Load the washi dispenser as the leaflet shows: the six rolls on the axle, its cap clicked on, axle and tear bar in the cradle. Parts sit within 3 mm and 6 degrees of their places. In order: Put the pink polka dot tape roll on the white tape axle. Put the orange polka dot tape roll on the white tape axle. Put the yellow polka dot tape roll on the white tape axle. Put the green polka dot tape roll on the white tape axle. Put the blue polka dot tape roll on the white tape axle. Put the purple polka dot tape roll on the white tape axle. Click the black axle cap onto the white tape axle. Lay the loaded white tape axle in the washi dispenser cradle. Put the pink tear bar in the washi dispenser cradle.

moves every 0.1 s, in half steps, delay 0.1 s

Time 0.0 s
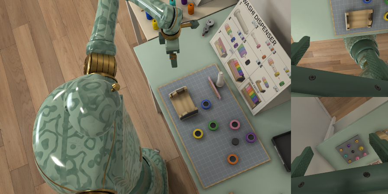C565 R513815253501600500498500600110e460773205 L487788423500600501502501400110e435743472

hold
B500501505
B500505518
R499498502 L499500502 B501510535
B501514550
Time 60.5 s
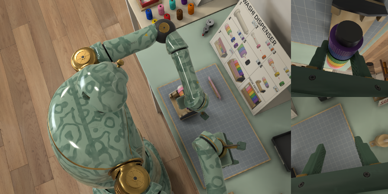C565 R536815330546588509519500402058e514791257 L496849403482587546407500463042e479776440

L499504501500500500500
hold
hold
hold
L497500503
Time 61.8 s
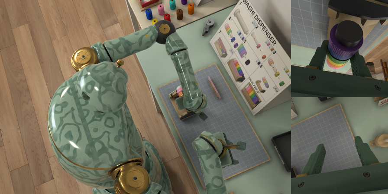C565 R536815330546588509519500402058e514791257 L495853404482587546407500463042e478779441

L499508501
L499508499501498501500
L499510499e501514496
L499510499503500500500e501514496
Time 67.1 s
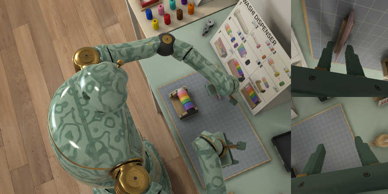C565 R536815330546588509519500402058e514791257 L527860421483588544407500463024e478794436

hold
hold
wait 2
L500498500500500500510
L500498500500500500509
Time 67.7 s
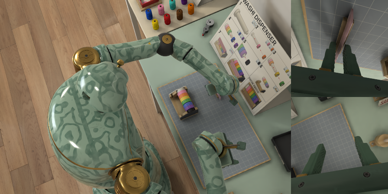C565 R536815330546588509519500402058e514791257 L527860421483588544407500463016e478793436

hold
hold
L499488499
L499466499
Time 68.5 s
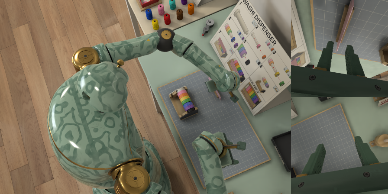C565 R536815330546588509519500402058e514791257 L527849421483588543407500464025e479785439

L500460500
hold
L499496501
hold
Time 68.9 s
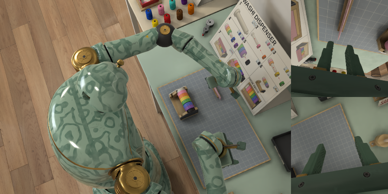C565 R536815330546588509519500402058e514791257 L527843421483588543407500463025e479781439

hold
L499526499
L499552499
L500564500
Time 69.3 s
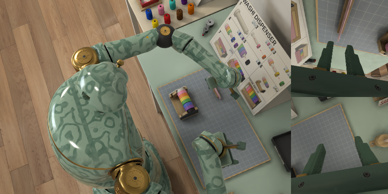C565 R536815330546588509519500402058e514791257 L527848421483588543407500463025e479785438

L500558500
L499550499
L499540499
L500522500
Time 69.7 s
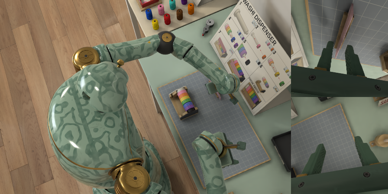C565 R536815330546588509519500402058e514791257 L527859421482588544407499463025e479793436

hold
hold
L499500501500502500476
hold
hold
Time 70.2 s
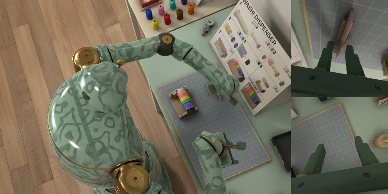C565 R536815330546588509519500402058e514791257 L527860421483588544407500464002e478793436

L500500500
hold
hold
L500486500
L496470499
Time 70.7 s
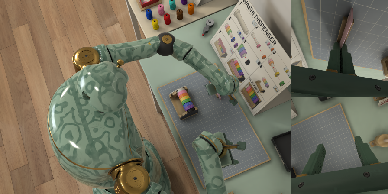C565 R536815330546588509519500402058e514791257 L527860421483588544407500464002e479793437

L480450491
L459438481499498499500
L431444469496498499500e488452542
L409460461e484458541
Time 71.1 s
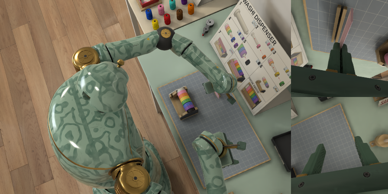C565 R537815330546588510519500402058e514791257 L521850418485589543407501464002e477784443

L396472456496500501500
L395476452496500501500
L396480453494498500500
L399488456493498501500e494478508
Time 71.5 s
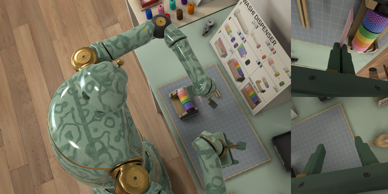C565 R536815330546588509519500402058e514791257 L501844409486591540406502465002e475776449

L414504464e499498501
L435520471e503514497
L462528481499498501500
L483526491
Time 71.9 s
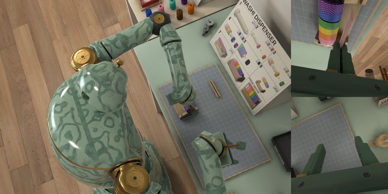C565 R536815330546588509519500402058e514791257 L485847401486592537407500464002e475777448

L494514497
hold
L499500499
hold
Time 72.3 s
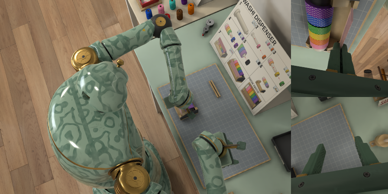C565 R536815330546588509519500402058e514791257 L484849401486592537407500463002e475779448

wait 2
L500500500
L501504499499502499500
L501508499
L500510500
L499510501
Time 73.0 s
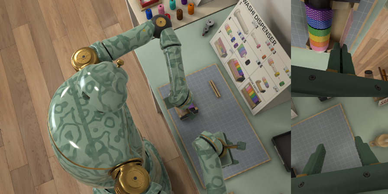C565 R536815330546588509519500402058e514791257 L484850401486592536407500464002e475780448

L499510501
L499510501
L499510501
L499508501501500501500
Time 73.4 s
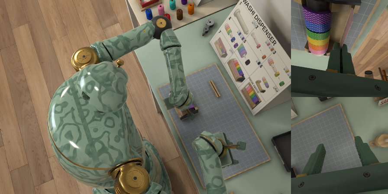C565 R536815330546588509519500402058e514791257 L484852401486592536407500464002e475782448

L499508501
L499510501504500501500
L499510501
L499510499504500501500
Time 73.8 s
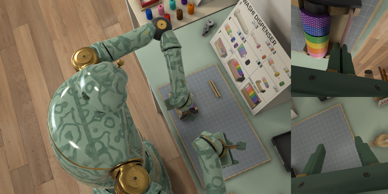C565 R536815330546588509519500402058e514791257 L484854401485591538407500464002e475783447

L501510499507500502500
L501508499507500502500
L500506497507500502500
L499506499
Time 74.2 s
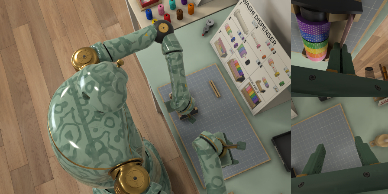C565 R536815330546588509519500402058e514791257 L484856401484589542407500464002e477783444

hold
hold
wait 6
L500500500500500500511
hold
